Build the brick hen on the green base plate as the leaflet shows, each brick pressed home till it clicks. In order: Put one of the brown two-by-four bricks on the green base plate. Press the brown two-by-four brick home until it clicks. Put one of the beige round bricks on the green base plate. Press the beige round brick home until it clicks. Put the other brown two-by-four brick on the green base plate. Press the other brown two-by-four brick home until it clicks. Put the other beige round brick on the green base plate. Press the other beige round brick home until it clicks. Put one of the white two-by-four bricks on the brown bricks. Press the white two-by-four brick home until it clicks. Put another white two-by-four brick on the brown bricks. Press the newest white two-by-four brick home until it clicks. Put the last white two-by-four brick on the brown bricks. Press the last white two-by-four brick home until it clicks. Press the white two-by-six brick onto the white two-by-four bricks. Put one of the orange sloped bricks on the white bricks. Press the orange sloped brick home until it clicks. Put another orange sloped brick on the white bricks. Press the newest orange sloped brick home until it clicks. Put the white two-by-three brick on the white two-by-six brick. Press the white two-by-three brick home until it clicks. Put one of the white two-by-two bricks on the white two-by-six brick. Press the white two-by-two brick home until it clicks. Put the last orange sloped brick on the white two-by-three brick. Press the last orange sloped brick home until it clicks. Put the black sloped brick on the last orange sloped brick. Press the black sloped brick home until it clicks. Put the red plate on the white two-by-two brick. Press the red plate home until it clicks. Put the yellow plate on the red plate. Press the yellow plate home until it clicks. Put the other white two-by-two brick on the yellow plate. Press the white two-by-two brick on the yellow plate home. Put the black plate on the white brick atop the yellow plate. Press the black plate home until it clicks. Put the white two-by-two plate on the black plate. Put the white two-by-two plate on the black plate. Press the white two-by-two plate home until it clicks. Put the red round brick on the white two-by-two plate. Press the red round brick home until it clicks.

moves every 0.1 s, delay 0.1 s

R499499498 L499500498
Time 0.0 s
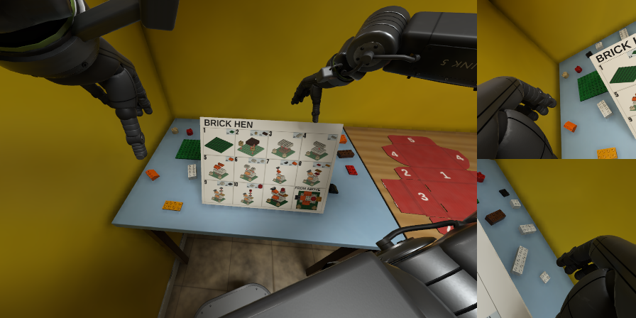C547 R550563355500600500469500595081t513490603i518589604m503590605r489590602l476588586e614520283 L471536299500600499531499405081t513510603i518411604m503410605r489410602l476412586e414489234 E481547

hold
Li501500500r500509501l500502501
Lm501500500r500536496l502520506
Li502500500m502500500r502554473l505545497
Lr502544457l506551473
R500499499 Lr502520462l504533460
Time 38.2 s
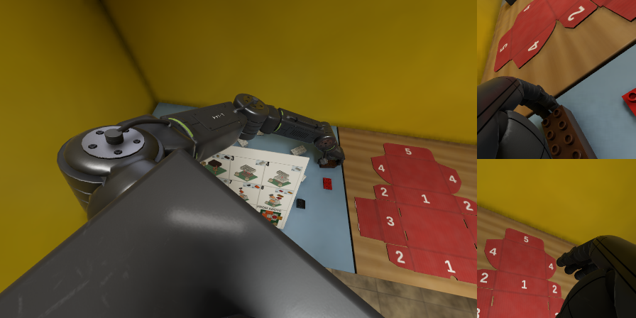C561 R632559258500600500566500575081t513490603i518589604m503590605r489590602l476588586e602516166 L599660332501600500400501503059t513495604i520424605m506424605r492466548l482467544e508585328 E540561

L480459510500489500500e475471531
L460458520500477501500
L443464531500468500500r499499499l500499500
L433471536500462500500
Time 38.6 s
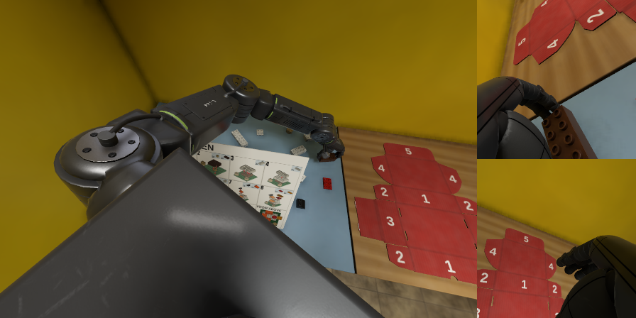C561 R632558258500600500566500575081t513490603i518589604m503590605r489590602l476588586e602516166 L590647337499600500401500485059t513495604i520424605m506424605r492465547l482465543e497576339 E540561

L428479536500460499500
L424485533500459499500
L421491527500458499500e436502510
L419495522500458500500e439500506
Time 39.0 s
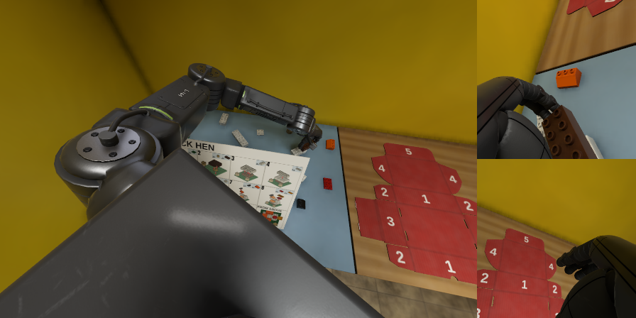C561 R633558258500600500566500575081t513490603i518589604m503590605r489590602l476588586e603517166 L568642347500600500417500445059t513495604i520424605m506424605r491465547l481465543e476575346 E540561

L417499518500459500500e442500502
L416501515500459500500e444501498
L415503513500459500500e446500495
L415504512500459501500e449498493
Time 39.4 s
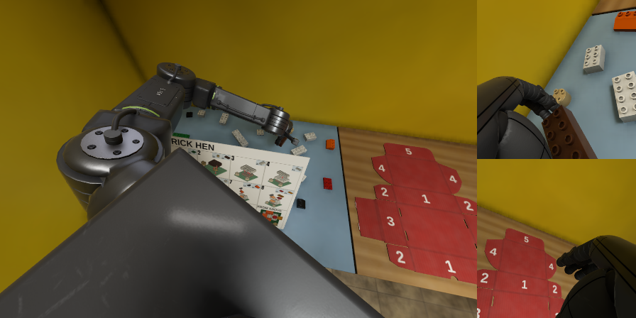C561 R633558258500600500566500575081t513490603i518589604m503590605r489590602l476588586e603516166 L543642353501600500449500414059t513495604i520424605m506424605r491465547l481465543e458575346 E540561

L415504511500459501500e451496491
L416505511500460501500e455490491
L416505511500460501500e463475496
L415505511499460501500e472459501
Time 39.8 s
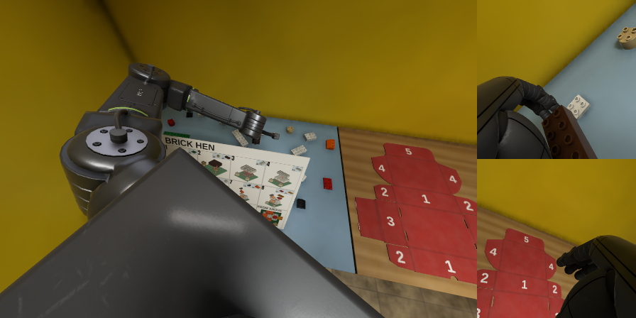C561 R633558258500600500566500575081t513490603i518589604m503590605r489590602l476588586e603516166 L517644357501600500489500401059t513495604i520424605m506424605r491465547l481465543e443572344 E540561

L415504511499459501500e476456501
L414504511500458501500e475459498
L414504511500458501500e471469492
L414504511500459501500e466479486
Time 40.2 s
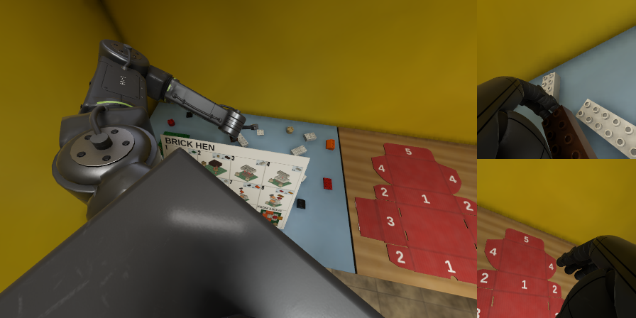C561 R633558258500600500566500575081t513490603i518589604m503590605r489590602l476588586e603516166 L491645361502600500532500405059t513495604i520424605m506424605r491465547l481465543e435560343 E540561

L414504511499459501500e462485481
L415504510499459501500e461492477
L415504510499459501500
L415505510500459501500
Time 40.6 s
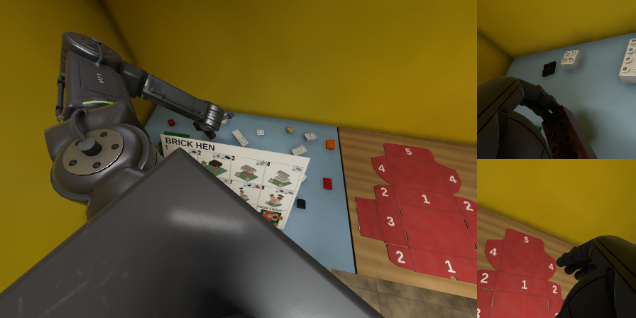C561 R633558258500600500566500575081t513490603i518589604m503590605r489590602l476588586e603516166 L465646365501600500570499428059t513495604i520424605m506424605r491465547l481465543e422556336 E540561

L415504510500459501500
L417504510500460501500
L425503509500464501500
L437504507500470501500
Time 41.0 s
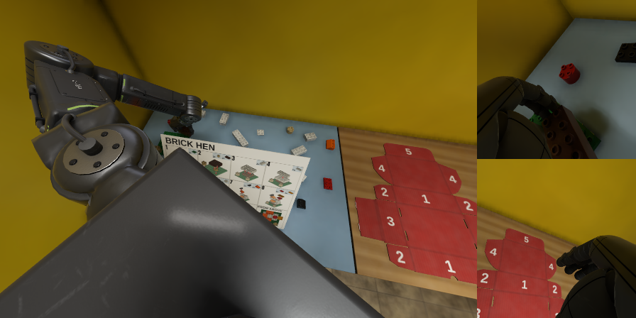C561 R633558258500600500566500575081t513490603i518589604m503590605r489590602l476588586e603516166 L440648369501600500593499464059t513495604i520424605m506424605r491465547l481465543e413556329 E540561

L457511502500480501500
L476519497
L490523494
L496521494
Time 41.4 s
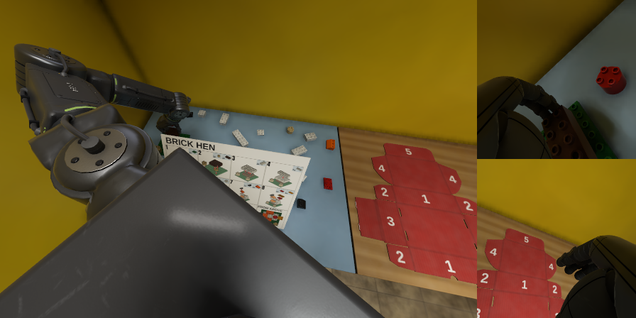C561 R633558258500600500566500575081t513490603i518589604m503590605r489590602l476588586e603516166 L429653369500600500598500481059t513495604i520424605m506424605r491465547l481465543e413556328 E540561

L499513496
L499506497501500500500
L499502498
hold
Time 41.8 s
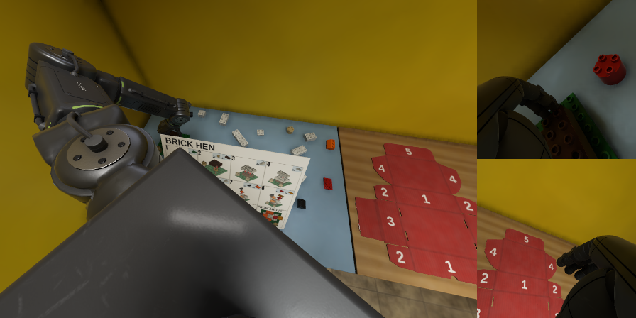C561 R633558258500600500566500575081t513490603i518589604m503590605r489590602l476588586e603516166 L429656368500600501598500481059t513495604i520424605m506424605r491465547l481465543e414557330 E540561

hold
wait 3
L502499499
hold
hold
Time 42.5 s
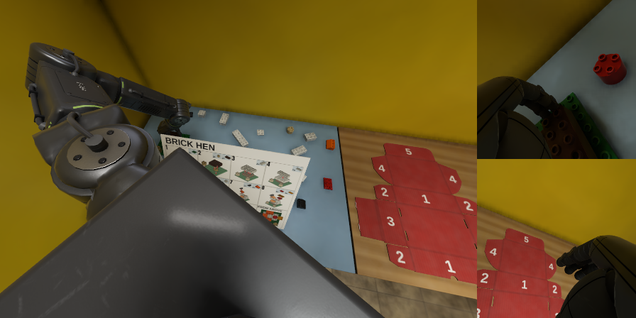C561 R633558258500600500566500575081t513490603i518589604m503590605r489590602l476588586e603516166 L429656368500600501598500481059t513495604i520424605m506424605r491465547l481465543e414557330 E540561

hold
hold
L500499498498499500500
L501499497497499501500
L501499497
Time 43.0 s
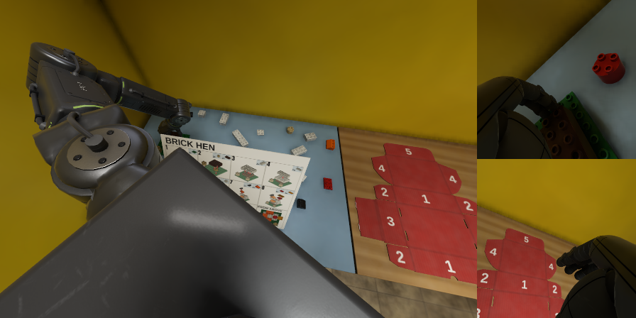C561 R633558258500600500566500575081t513490603i518589604m503590605r489590602l476588586e603516166 L429656368500600500598500481059t513495604i520424605m506424605r491465547l481465543e415557330 E540561

L501500498
L500502498
L500505499
hold
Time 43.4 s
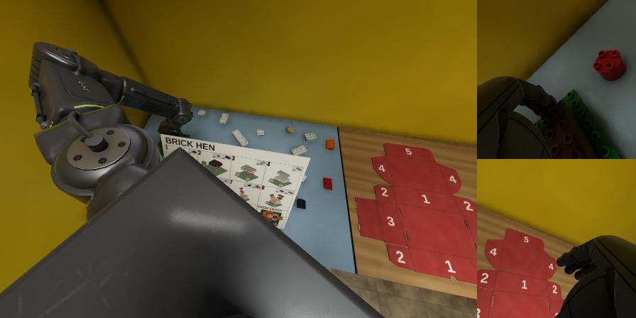C561 R633558258500600500566500575081t513490603i518589604m503590605r489590602l476588586e603516166 L429656368499600498598500482059t513495604i520424605m506424605r491465547l481465543e416557331 E540561

hold
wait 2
Lt500493500i500503500m500504499
L499500499t500501500i500501500m500501500
L499499499i500499500m500499500
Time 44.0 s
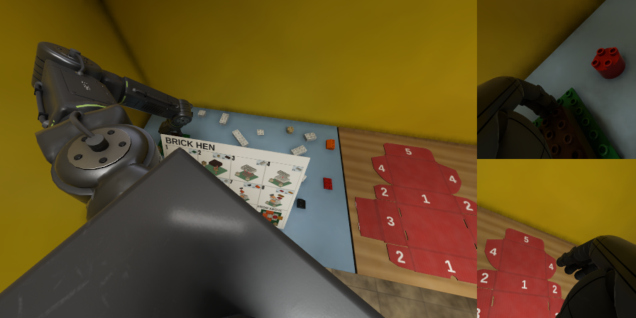C561 R633558258500600500566500575081t513490603i518589604m503590605r489590602l476588586e603516166 L429657368499600498598501482060t513496604i520423605m506423605r491465547l481465543e416557332 E540561

L499496499t500501500i500498500m500498500
L500484499t500502500i500497500m500498500
L498472499t500503500i500497500m500497500
L489475500t500507500i500495500m500494500r500500502l500502502
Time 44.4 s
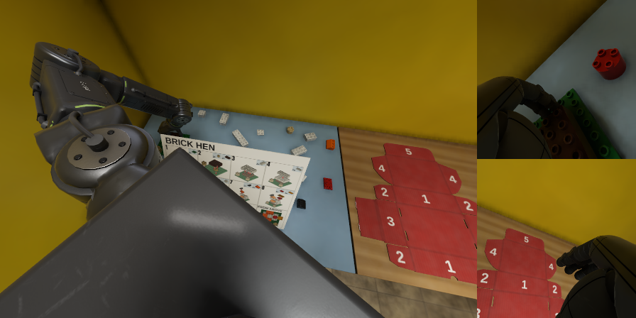C561 R633558258500600500566500575081t513490603i518589604m503590605r489590602l476588586e603516166 L429655368499600498598500482065t513498604i520421605m506421605r491465547l481465543e413556329 E540561

L477485502501500499500i500497500m500496500r500501503l500501502
L469496504m500498500r501502504l501502505
L467502505502500499500t500501500r500501505l501501503
L474508504r500500503
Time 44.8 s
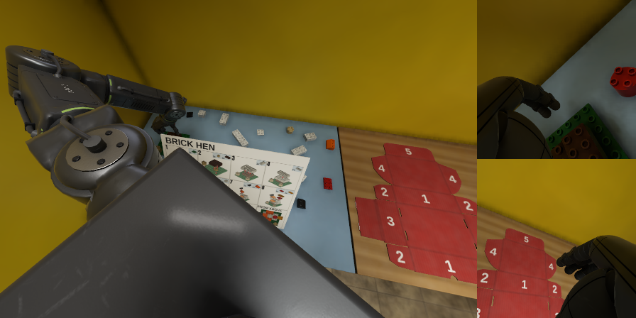C561 R633558258500600500566500575081t513490603i518589604m503590605r489590602l476588586e603516166 L423650369500600499598500482075t513504604i520417605m506417605r492466551l482467546e409555324 E540561

L485512502r500500502l500500501
L494519500r500500502l500500501
L498524499l500500501
L500523499r500500502l500500501
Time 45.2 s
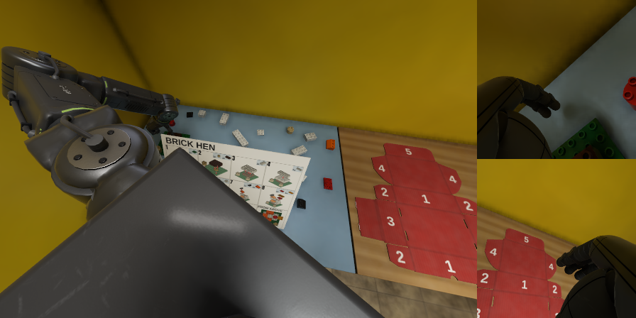C561 R633558258500600500566500575081t513490603i518589604m503590605r489590602l476588586e603516166 L418654370500600500598500482075t512505604i520417605m506417605r492466553l482467548e409555325 E540561

L500520498t500498501l500500501
Ll501500501
L501514500t499496501
L501495500
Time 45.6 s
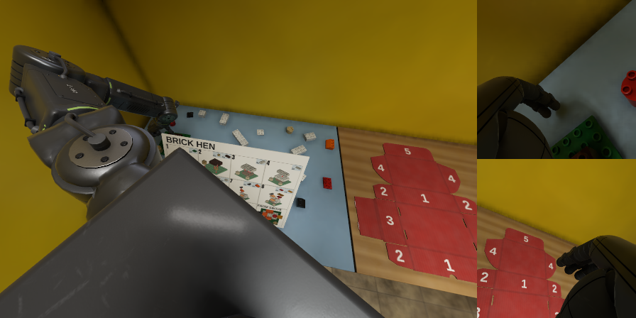C561 R633559259500600500566500575081t513490603i518589604m503590605r489590602l476588586e603516168 L418657371505600500598496482080t514509603i520417605m506417605r492466555l482467549e410556328 E540561

L504475500t499491502l500500501e490494490
L515466498t498491502e491493491
L526466494t499496501e495494495
L525477493t500501499e499497501
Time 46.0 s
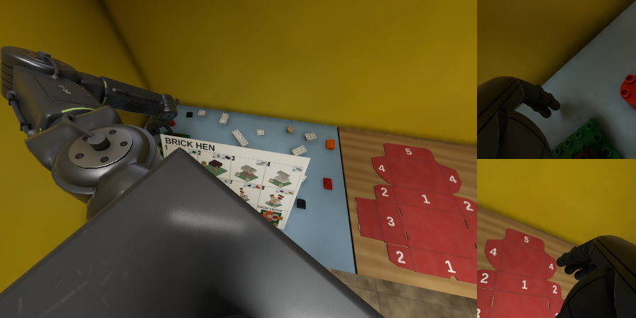C561 R633559258500600500566500575081t513490603i518589604m503590605r489590602l476588586e603516166 L420651369502600499598498482072t512501605i520417605m506417605r492466556l482467550e408554322 E540561

Lt500503499e501498503
hold
hold
hold
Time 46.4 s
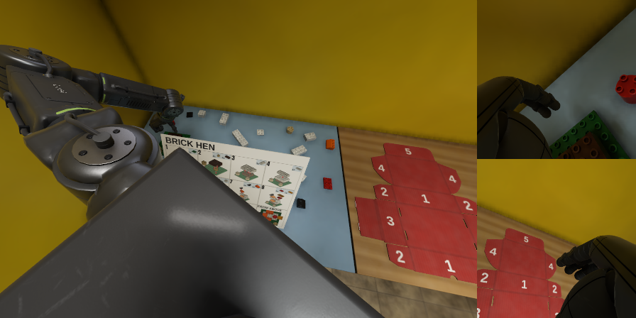C561 R633558258500600500566500575081t513490603i518589604m503590605r489590602l476588586e603516167 L425647369500600500598500482074t512503604i520417605m506417605r492466556l482467550e408554324 E540561

hold
L510491499500506500500t501497500i500503500m500503500
L521484499500512500500t501491500i500509500m500509500
Re500500500 L531479501500518500500t500488500i500512500m500512500e500494501
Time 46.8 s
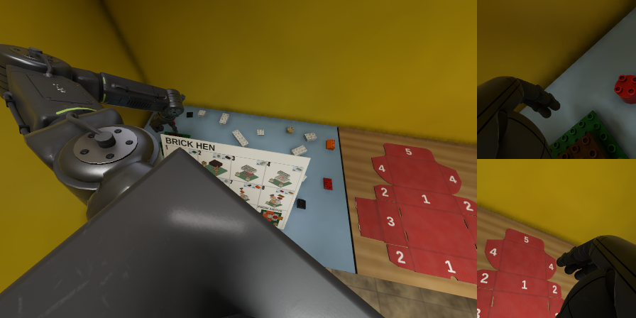C561 R633558258500600500566500575081t513490603i518589604m503590605r489590602l476588586e603516166 L427646368500600500598500479071t512502604i520419605m506419605r492466556l482467550e408553323 E540561

L544482502501525500500t500497500i500502500m500502500e504496507
L557488502500533500500t500499500i500501500m500501500e510501513
L568494503500539500500t500497500i500503500m500504500
L573497503500543500500t500494500i500504500m500504500l500500499
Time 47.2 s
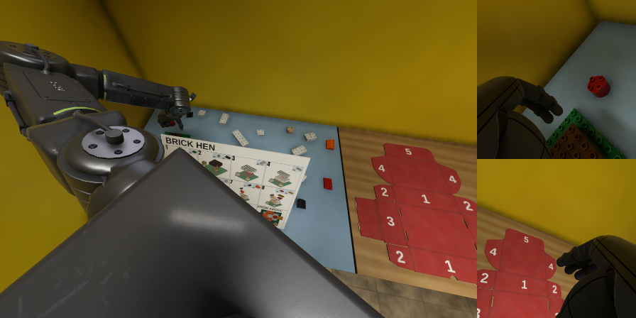C561 R633558258500600500566500575081t513490603i518589604m503590605r489590602l476588586e603516166 L438641369500600500590500457058t513495605i520425605m506425605r492466556l482467550e409553325 E540561

L575499503501544500500t500499500i500501500m500501500l501500500
L576499503501544499500t500499500i500501500m500501500e520519516
L576499503501544499500t500495500i500504500m500504500r500500499l500500499
L575499503500544499500t500499500i500501500m500501500r499500500l499500500
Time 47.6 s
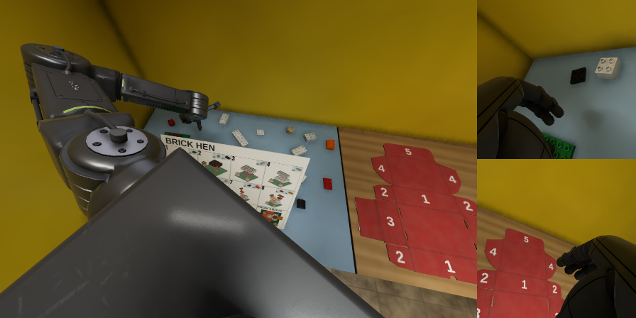C561 R633559258500600500566500575081t513490603i518589604m503590605r489590602l476588586e603516166 L461640370500600500561500421051t513492605i520429605m506428605r492466556l483467550e415557330 E540561

L576499504500544499500i500501500m500501500r500500501
L575499504500544500500r500500501l500500501
L575499504501544500500
L575499504501545499500
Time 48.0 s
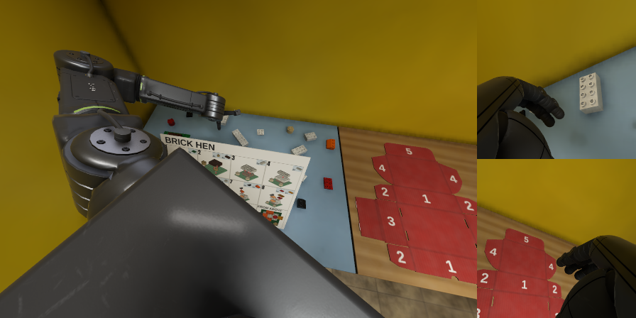C561 R633558258500600500566500575081t513490603i518589604m503590605r489590602l476588586e603516166 L488640371500600499512499401048t513490605i520431605m506430605r492466556l482467550e424564337 E540561

L576499504501545499500
L576499504500545499500
L576499504500544499500
L575498505500544499500
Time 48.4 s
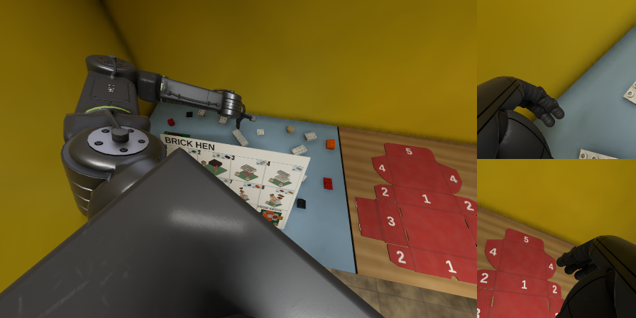C561 R633558258500600500566500575081t513490603i518589604m503590605r489590602l476588586e603516166 L512640372499600499465499406048t513491605i520431605m506430605r492466556l482467550e435568342 E540561

L575498505501544499500
L575498505501544499500
L576499505501544499500
L576498505500544499500
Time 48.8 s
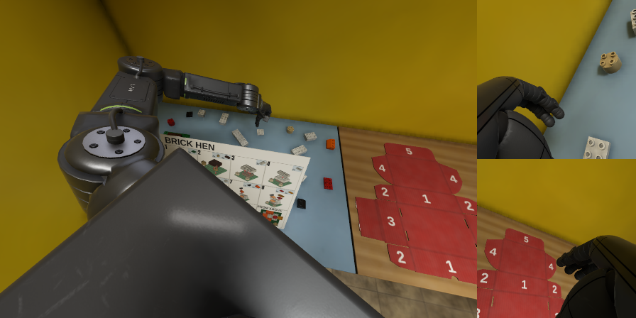C561 R633558258500600500566500575081t513490603i518589604m503590605r489590602l476588586e603516166 L535640373499600499425498433048t513491605i520431605m506430605r492466556l482467550e450570346 E540561

L576500506500544499500
L575503507501543498500
L561513505501535497500
L543524503501525497500
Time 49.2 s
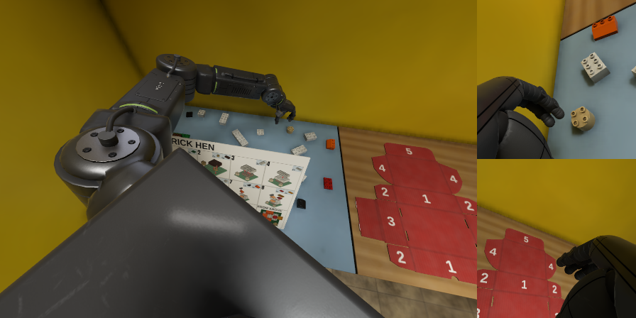C561 R633558258500600500566500575081t513490603i518589604m503590605r489590602l476588586e602516166 L559641375498600499403498475048t513491605i520431605m506430605r492466556l482467550e473573347 E540561

L523525501
hold
L502508500
hold
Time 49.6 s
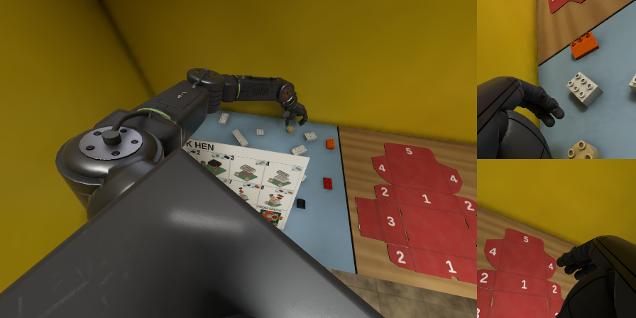C561 R632558258500600500566500575081t513490603i518589604m503590605r489590602l476588586e602516166 L567648375500600499400500491048t513491605i520431605m506430605r492466556l482467550e482578343 E540561

hold
hold
hold
hold
L498498500
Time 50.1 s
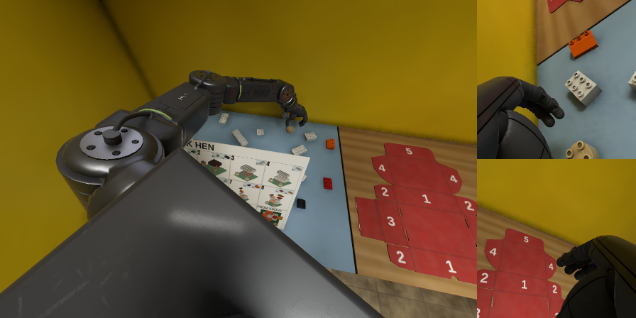C561 R632558258500600500566500575081t513490603i518589604m503590605r489590602l476588586e602516166 L567648375500600500400500491048t513491605i520431605m506430605r492466556l482467550e482578343 E540561

hold
hold
hold
L497509504t500498500i500502500m500502500
L496520507t500495500i500505500m500505500
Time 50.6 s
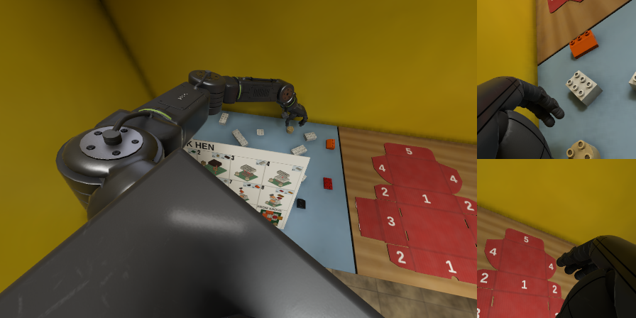C561 R632558258500600500566500575081t513490603i518589604m503590605r489590602l476588586e602516166 L567649376500600500400500491047t513490605i520431605m506431605r492466556l482467550e482578343 E540561

L496527506i500505500
L497529503t500496500i500505500m500505500
L497523501t500496500i500505500m500505500
L498516499t500496500i500505500m500505500
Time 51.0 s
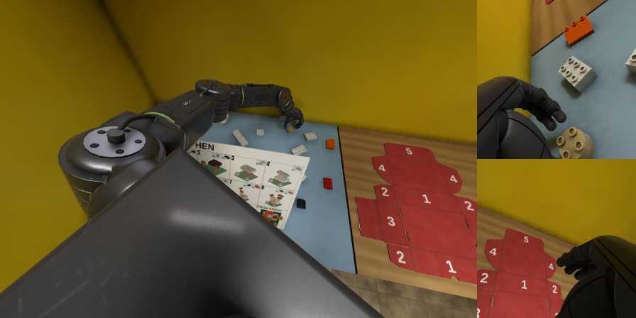C561 R632558258500600500566500575081t513490603i518589604m503590605r489590602l476588586e602516166 L566657377500600499400500491036t513485605i520437605m506437605r492466556l482467550e486584340 E540561

L498509499t500496500i500505500m500505500
Lt500496500i500505500m500505500
Lt500495500i500505500m500505500
L499500499t500499500i500501500m500501500
